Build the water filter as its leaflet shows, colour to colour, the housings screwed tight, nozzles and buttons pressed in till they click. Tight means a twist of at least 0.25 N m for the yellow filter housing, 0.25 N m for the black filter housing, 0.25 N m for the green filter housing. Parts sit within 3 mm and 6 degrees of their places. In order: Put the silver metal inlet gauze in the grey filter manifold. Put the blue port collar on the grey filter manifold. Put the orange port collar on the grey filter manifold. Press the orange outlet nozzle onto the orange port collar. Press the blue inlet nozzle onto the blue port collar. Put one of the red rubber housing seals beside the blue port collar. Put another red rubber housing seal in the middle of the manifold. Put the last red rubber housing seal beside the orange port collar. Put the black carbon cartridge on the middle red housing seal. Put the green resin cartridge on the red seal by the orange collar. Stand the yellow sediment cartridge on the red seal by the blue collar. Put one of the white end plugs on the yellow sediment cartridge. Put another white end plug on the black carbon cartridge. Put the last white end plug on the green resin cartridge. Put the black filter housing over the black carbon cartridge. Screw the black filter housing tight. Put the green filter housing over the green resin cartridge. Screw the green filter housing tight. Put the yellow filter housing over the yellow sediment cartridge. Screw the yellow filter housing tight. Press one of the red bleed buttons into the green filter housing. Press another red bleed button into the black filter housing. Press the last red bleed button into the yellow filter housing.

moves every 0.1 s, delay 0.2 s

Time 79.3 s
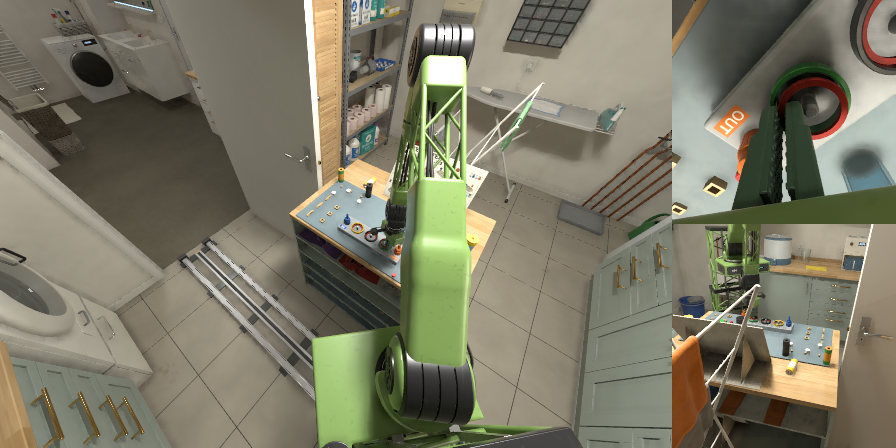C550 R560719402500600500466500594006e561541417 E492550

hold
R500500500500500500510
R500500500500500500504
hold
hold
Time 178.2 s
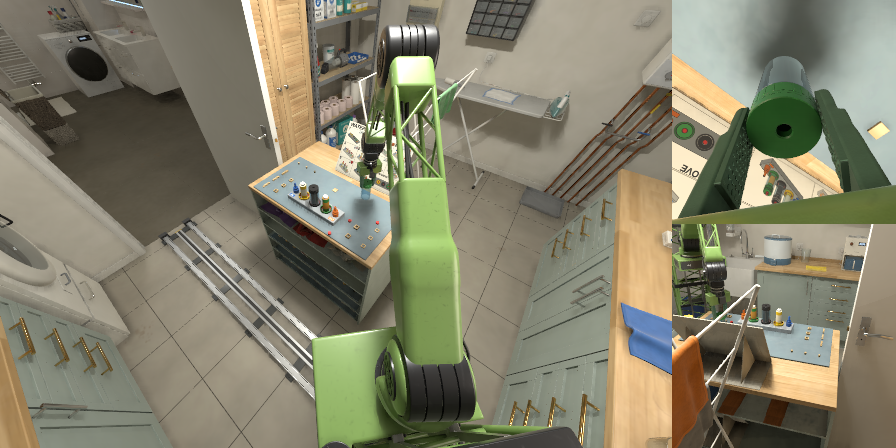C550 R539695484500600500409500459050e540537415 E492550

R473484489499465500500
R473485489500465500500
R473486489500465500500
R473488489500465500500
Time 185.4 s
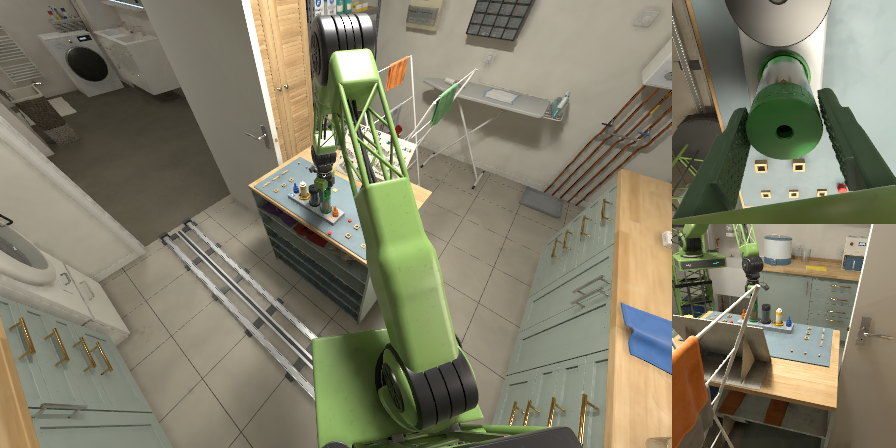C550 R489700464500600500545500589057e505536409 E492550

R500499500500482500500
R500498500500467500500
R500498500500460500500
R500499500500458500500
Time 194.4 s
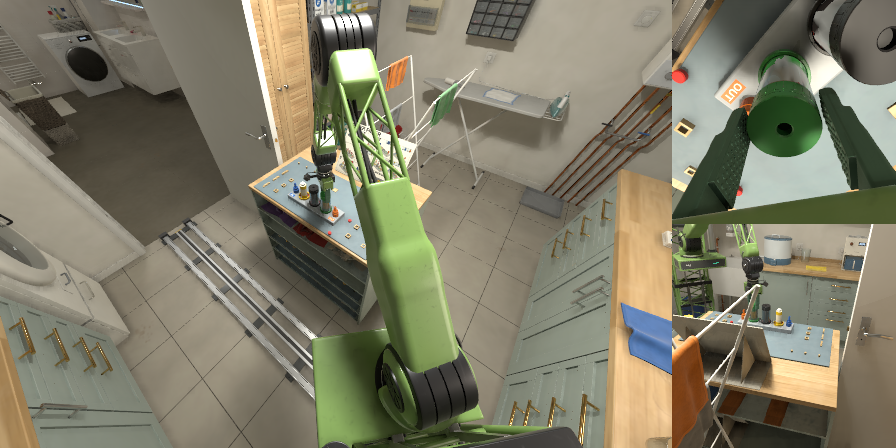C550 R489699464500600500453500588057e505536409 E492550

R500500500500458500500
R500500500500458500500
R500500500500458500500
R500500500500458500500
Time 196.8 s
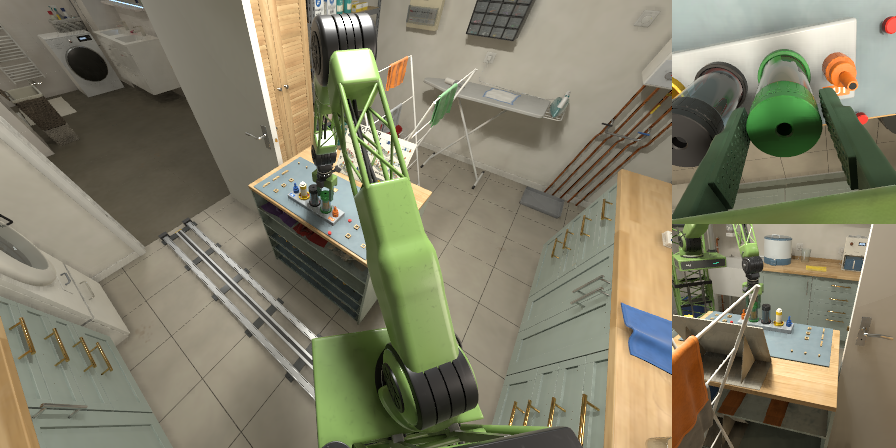C550 R489699464500600500588500452057e505536409 E492550

hold
R500500500500501500460
R500500500500501500460
R500500500500500500460
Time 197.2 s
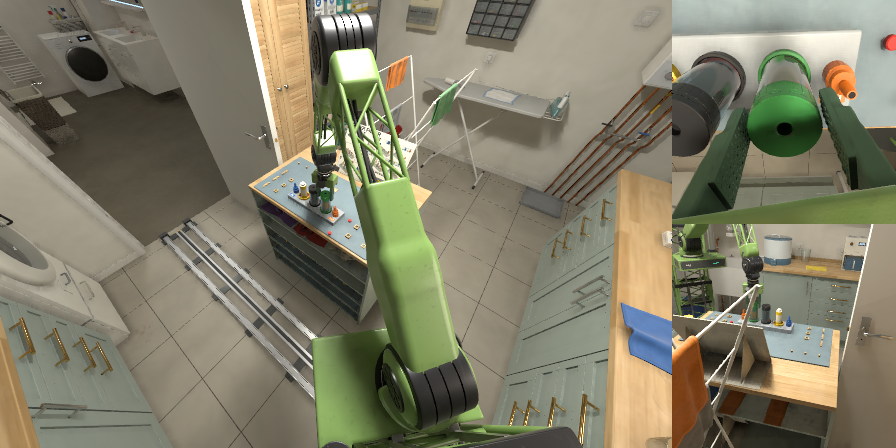C550 R489699464500600500589500455057e505536409 E492550

R500500500500500500490
R500500500500503500490
R500501500500517500490
R500501500500533500500
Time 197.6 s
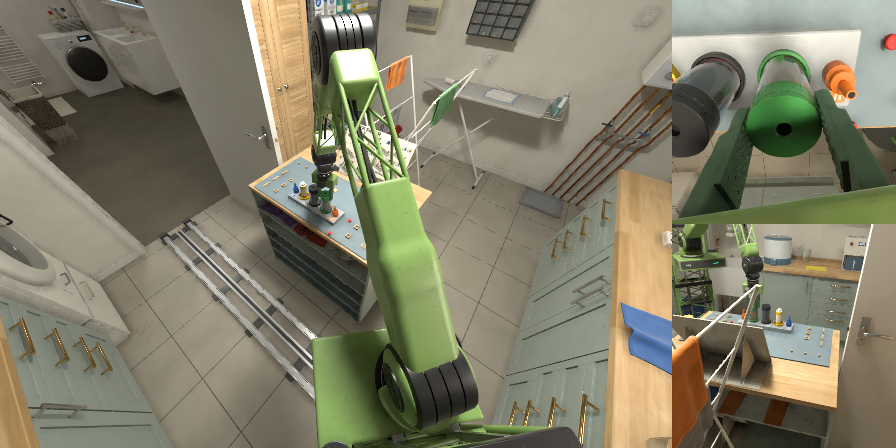C550 R489699464500600500588500453050e505536409 E492550

R500501500500541500500
R500501500500542500500
R500501500500542500500
R500501500500542500500
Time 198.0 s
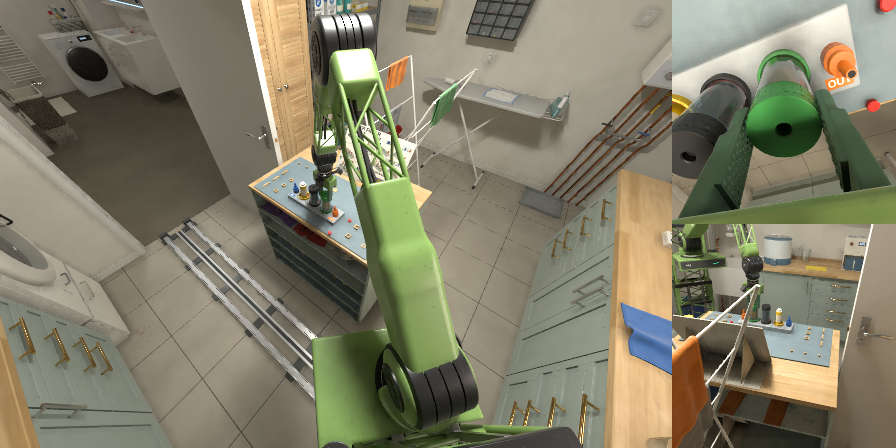C550 R489699464500600500558500418050e505536409 E492550

R500501500500542500500
R500501500500542500500
R500501500500542500500
R500502500500542500500
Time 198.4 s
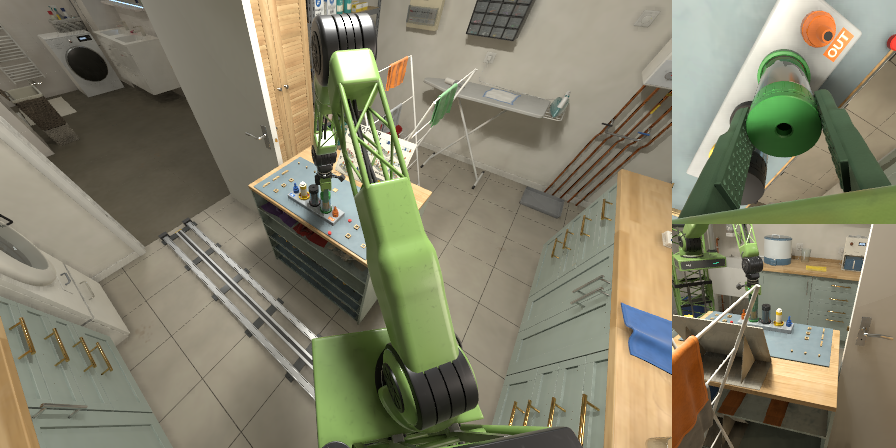C550 R489699464500600500499500400050e505536409 E492550

R500502500500542500500
R500502500500542500500
R500502500500542500500
R500502500500542500500
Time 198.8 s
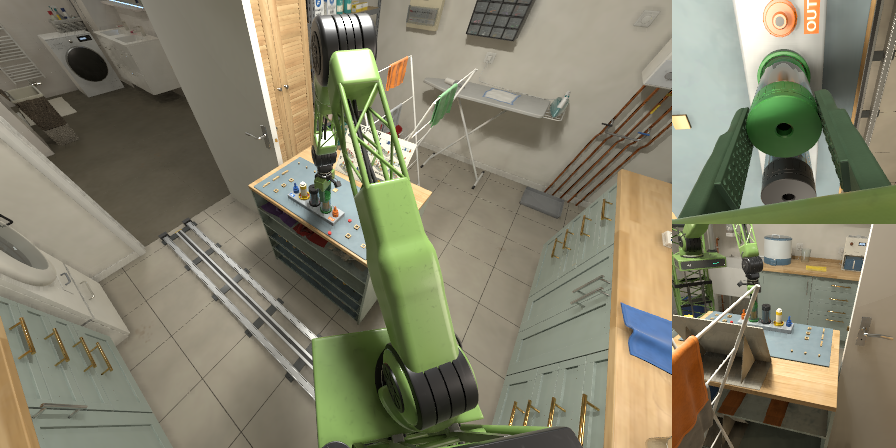C550 R489700464500600500434500425050e505536409 E492550

R500502500500542500500
R500502500500542500500
R500502500500542500500
R500502500500542500500
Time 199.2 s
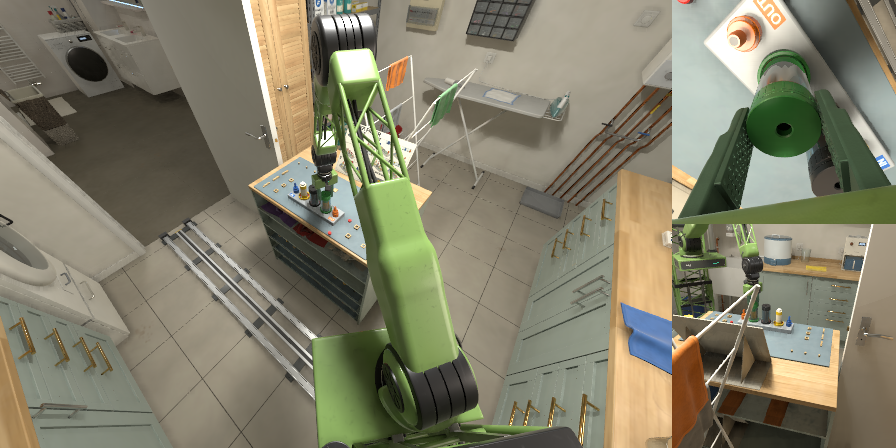C550 R489700464500600500404500470050e505536409 E492550

R500502500500542500500
R500502500500542500500
R500502500500542500500
R500502500500542500500
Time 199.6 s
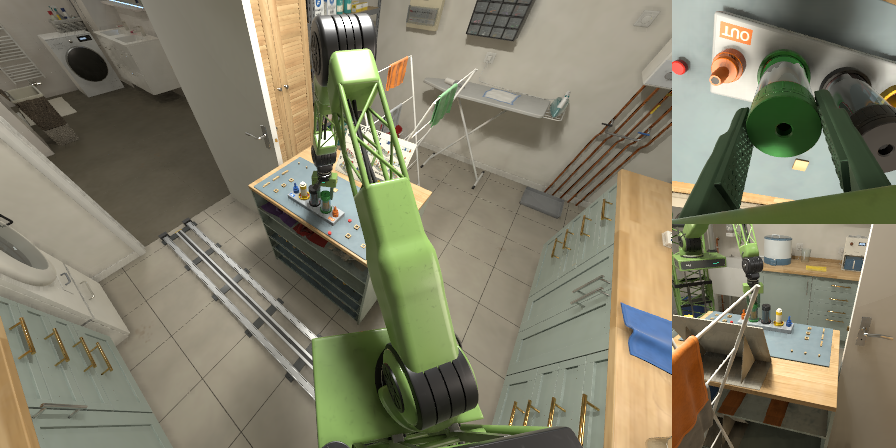C550 R489700464500600500405500532050e505536409 E492550

R500502500500542500500
R500502500500542500500
R500502500500542500500
R500502500500542500500
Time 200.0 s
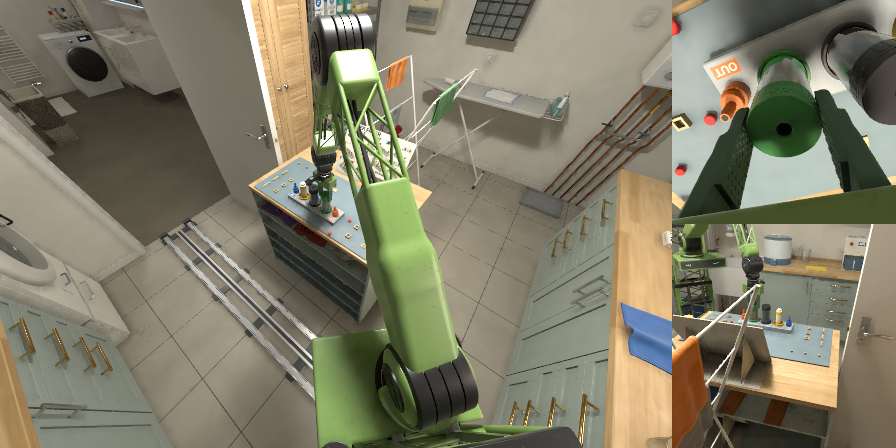C550 R489700464500600500442500582050e505536409 E492550

R500502500500542500500
R500502500500542500500
R500502500500542500500
R500503500500539500500
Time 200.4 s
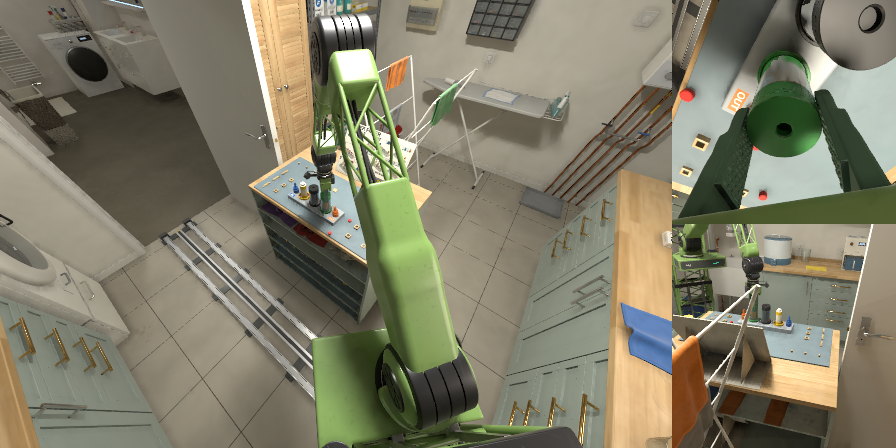C550 R489700464500600500501500600050e505536409 E492550

R500502500500524500500
R500502500500509500500
hold
hold
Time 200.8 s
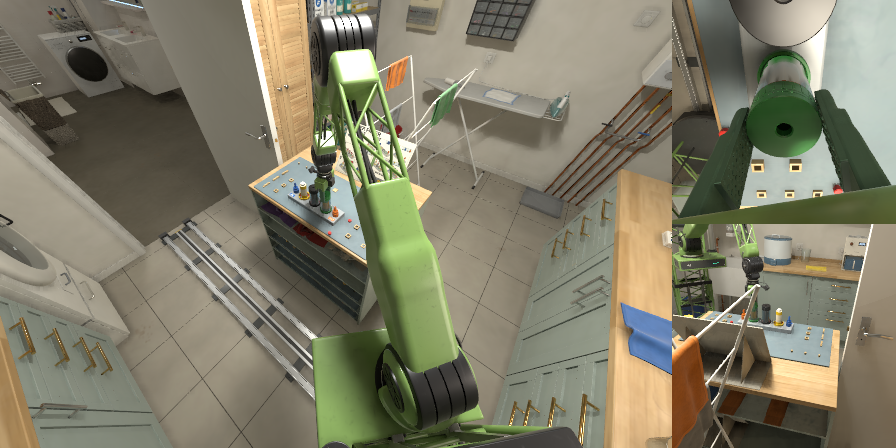C550 R489700464500600500545500589050e505536409 E492550

R500502500500499500510
R500502500500499500507
R500502500
hold
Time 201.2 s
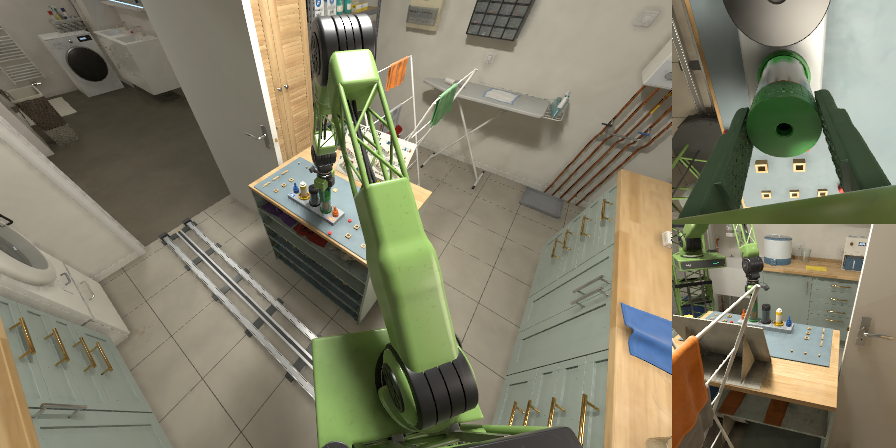C550 R489700464500600500545500589056e505536409 E492550

R500500500500497500500
R500499500500483500500
R500497500500467500500
R500497500500459500500
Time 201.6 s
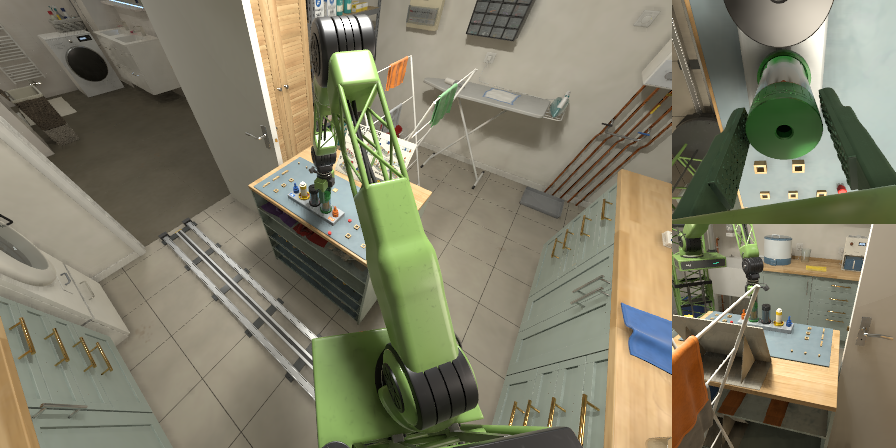C550 R489700464500600500536500593057e505536409 E492550

R500499500500458500500
R500501500500458500500
R500501500500458500500
R500500500500458500500
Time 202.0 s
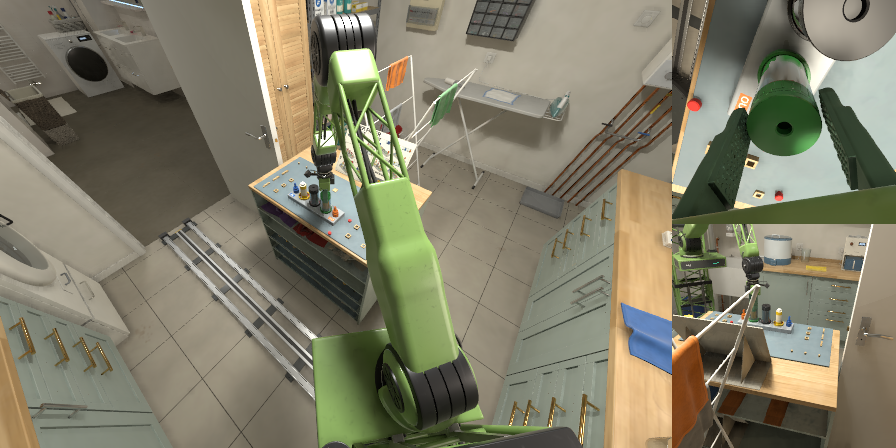C550 R489700464500600500483500598057e505536409 E492550

R500500500500458500500
R500500500500458500500
R500500500500458500500
R500500500500458500500
